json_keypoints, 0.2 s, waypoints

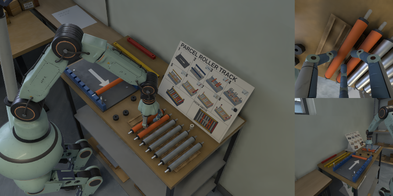R 435 -196 32, 1 1 -100, 25 -97 -1, 41, tips 0 -28 147, 25 14 146, -25 14 147. Base. Camera 83 -930 1108, 28 60 -75, 90 -43 0
{"arm": {"points": [434.0, -197.7, 152.2, 427.1, -166.9, 32.5, 442.4, -225.6, 31.9], "thumb": [0.0, -28.3, 146.8], "index": [24.6, 14.0, 146.5], "middle": [-24.7, 14.0, 146.9]}, "base": [0.0, 0.0, 0.000]}

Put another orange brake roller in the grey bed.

{"arm": {"points": [433.9, -197.6, 142.2, 427.0, -166.7, 22.5, 442.5, -225.8, 22.0], "index": [24.6, 13.8, 146.5], "middle": [-24.6, 14.5, 146.9]}, "base": [0.0, -0.1, 0.000]}
